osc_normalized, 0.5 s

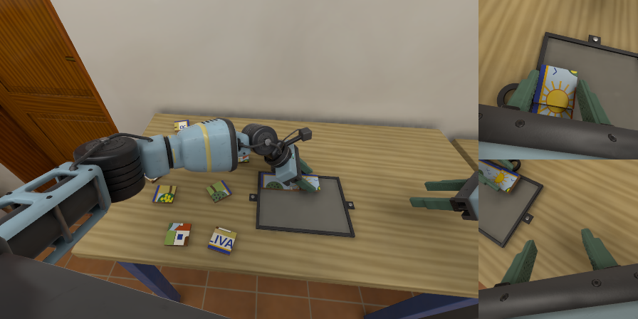R 540 -323 106, 41 51 -76, 77 -64 -1, 64. L 585 -82 30, 12 -72 -68, -99 -15 -2, 54. Base. Head 14 47. Camera 168 19 520, 66 16 -73, 24 -97 0

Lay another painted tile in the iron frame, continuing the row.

[0.000, 0.000, 0.000, 0.000, 0.000, 0.000, -0.16, -0.009, -0.005, -0.018, -0.001, 0.022, -0.001, 0.18, 0.000, 0.000, 0.000, 0.000, 0.000]
